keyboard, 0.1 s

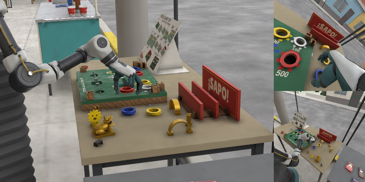R -60 522 1586, 0 100 0, 100 0 -7, 66, tips 15 6 124, 24 88 126, 6 88 125, -10 40 66, -22 39 60. Base. Camera 600, -1 31 95, 100 4 0

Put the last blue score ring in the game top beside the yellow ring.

> d1 f1 s14
